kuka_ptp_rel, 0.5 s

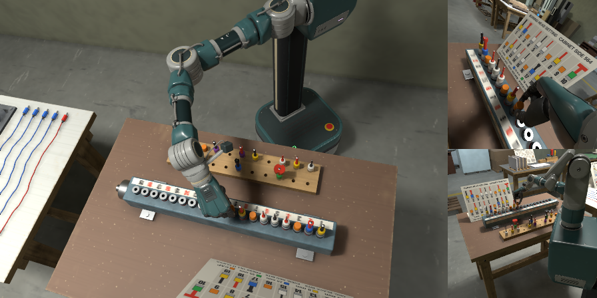R joints 86 93 -81 72 108 -59 -11, 471 -610 921, 7 20 -98, 98 -18 3, 7, tips 16 31 124, 15 61 125, 6 45 62, -10 43 55, -22 42 51. Torso joints 576. Base. Camera 808 -673 1874, -47 13 -87, 49 86 -13

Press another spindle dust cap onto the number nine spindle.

PTP_REL {A1 -1.15, A2 0.28, A3 -1.05, A4 0.46, A5 0.75, A6 2.13, A7 -0.60}
GRIP(0.0)
